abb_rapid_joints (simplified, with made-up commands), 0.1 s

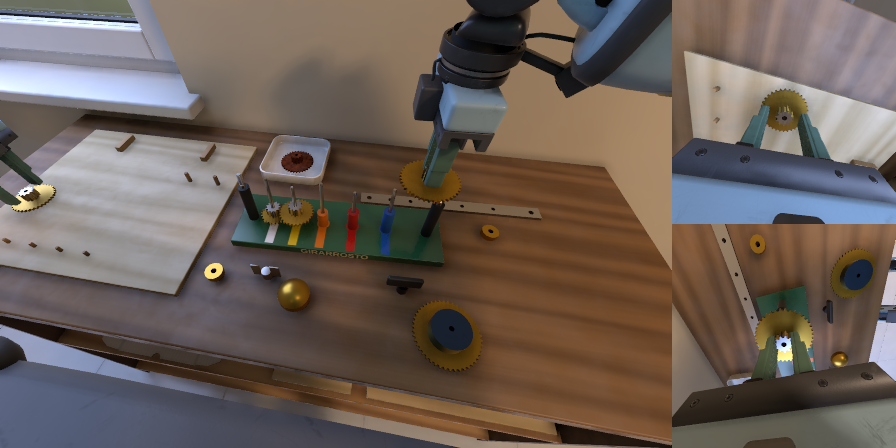R joints 139 22 -88 93 105 -96 -21, 512 -70 954, 0 1 -100, -100 -5 0, 20. L joints 128 79 -93 72 91 -90 -95, 478 641 838, 1 -1 -100, 100 4 1, 42. Torso joints 302. Base. Head 9 52. Camera 220 12 1195, 60 10 -79, 16 -99 0
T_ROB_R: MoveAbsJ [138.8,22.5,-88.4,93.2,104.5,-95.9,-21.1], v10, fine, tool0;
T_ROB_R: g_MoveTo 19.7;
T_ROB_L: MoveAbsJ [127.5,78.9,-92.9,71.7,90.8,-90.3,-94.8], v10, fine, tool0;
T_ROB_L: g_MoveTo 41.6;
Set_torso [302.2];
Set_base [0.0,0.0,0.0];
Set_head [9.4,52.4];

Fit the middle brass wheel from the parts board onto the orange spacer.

T_ROB_R: MoveAbsJ [138.9,22.5,-88.4,93.2,104.6,-96.0,-21.1], v10, fine, tool0;
T_ROB_R: g_MoveTo 8.4;
T_ROB_L: MoveAbsJ [126.7,79.0,-93.0,71.8,90.9,-89.3,-94.8], v50, fine, tool0;
Set_base [0.0,0.2,0.0];
Set_head [9.2,52.4];
